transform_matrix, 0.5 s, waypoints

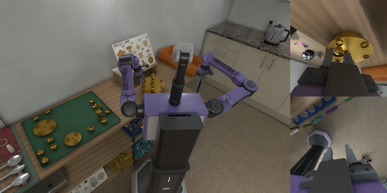R 456 -308 1029, 0 0 -100, 42 -91 0, 42. L 579 139 931, -7 -40 -91, 98 -19 0, 36. Base. Camera -620 221 1832, 74 -6 -67, -5 -100 4
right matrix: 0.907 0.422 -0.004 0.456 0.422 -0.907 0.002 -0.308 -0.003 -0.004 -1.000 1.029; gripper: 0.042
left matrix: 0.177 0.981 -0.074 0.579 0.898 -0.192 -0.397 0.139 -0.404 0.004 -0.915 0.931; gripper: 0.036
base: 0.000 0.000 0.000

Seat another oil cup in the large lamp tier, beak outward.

right matrix: 0.907 0.422 -0.004 0.456 0.422 -0.907 0.003 -0.308 -0.003 -0.004 -1.000 1.029
left matrix: 0.185 0.980 -0.078 0.580 0.896 -0.200 -0.396 0.142 -0.403 0.003 -0.915 0.908; gripper: 0.026
